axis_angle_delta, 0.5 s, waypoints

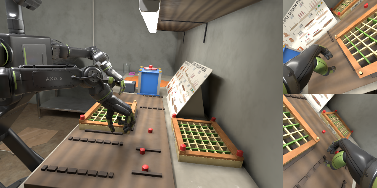R 553 -223 922, -1 1 -100, 94 35 -1, 30, tips 15 24 124, 24 69 125, 6 70 125, -10 40 66, -21 39 59. L 444 210 934, 0 0 -100, -100 -1 0, 33, tips 15 -23 124, 24 -71 126, 6 -71 126, -10 -40 66, -21 -39 59. Base. Camera 658 -793 1232, -6 96 -28, 99 8 7

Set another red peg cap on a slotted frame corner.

right position: 9.1 -4.3 -2.4; rotation: -0.01 -0.01 -1.00 35.6; gripper: 3.0; thumb: 0.0 0.0 0.0; index: 0.0 0.1 0.0; middle: 0.0 0.0 0.0; ring: 0.0 0.0 0.0; little: 0.0 0.0 0.0
left position: 0.0 0.0 0.0; gripper: 3.3; thumb: 0.0 0.0 0.0; index: 0.0 0.0 0.0; middle: 0.0 0.0 0.0; ring: 0.0 0.0 0.0; little: 0.0 0.0 0.0
